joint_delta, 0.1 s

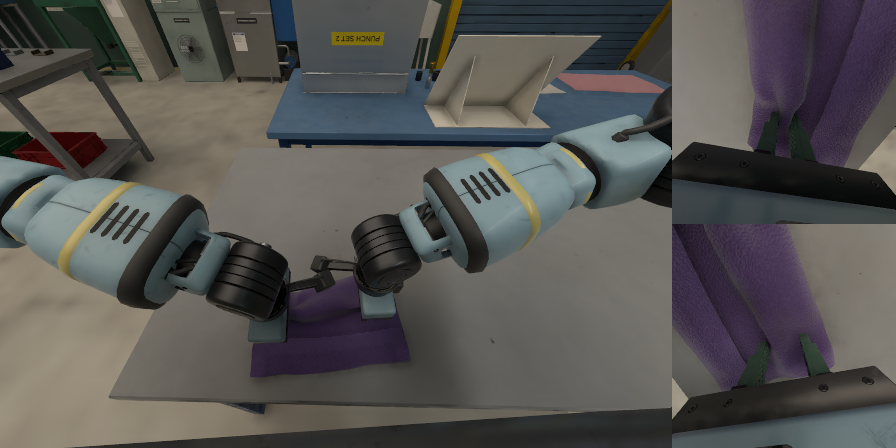R joints 133 22 -118 122 79 -66 11, 407 -74 24, 16 -1 -99, 99 1 16, 43. L joints 130 25 -116 129 72 -70 17, 386 86 24, 20 0 -98, -98 1 -20, 17. Torso joints 374. Base. Head -3 48. Camera 204 -4 474, 67 -3 -74, -5 -100 0

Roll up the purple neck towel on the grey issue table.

R499499498500493500504499 L496500497497498502498494 B500500500
